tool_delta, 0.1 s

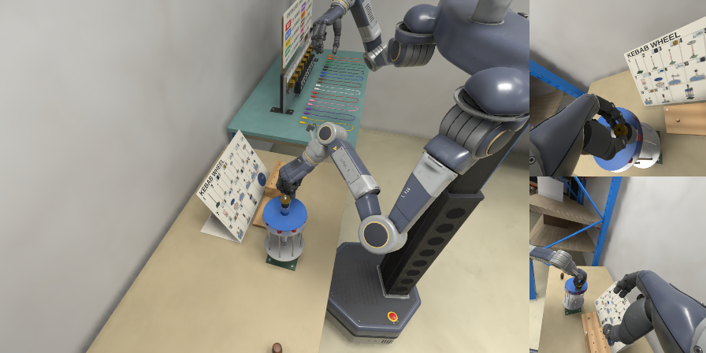R 201 381 993, -3 91 -42, -82 -26 -50, 56, tips 15 11 124, 24 82 125, 7 82 126, -10 40 66, -21 39 60. L 62 701 647, 1 100 0, 98 -1 21, 16, tips 15 -32 124, 25 -62 125, 6 -63 124, -10 -40 61, -21 -40 55. Base. Camera 1753, -3 71 71, 100 4 0

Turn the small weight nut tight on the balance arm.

R501500500500500500500t500500500i500500500m500500500r500500499l500500500 L499500499500500534484t503476491i497515495m500511495r500499498l501499499 B500500500
